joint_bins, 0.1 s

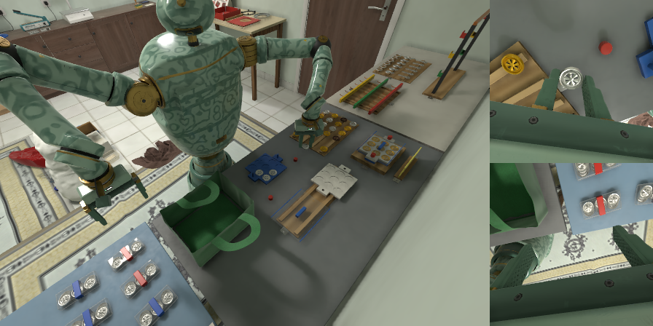R joints 22 132 -30 127 138 -67 30, 310 -455 215, 0 0 -100, 0 -100 0, 110. L joints 100 55 -111 117 105 -84 43, 425 254 52, 0 0 -100, -71 -71 0, 33. Torso joints 291. Base. Camera 811 -423 741, -53 44 -73, 68 73 -6

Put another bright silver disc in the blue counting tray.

128 128 128 128 128 128 128 255 128 117 128 134 126 127 146 67 128 128 128 128
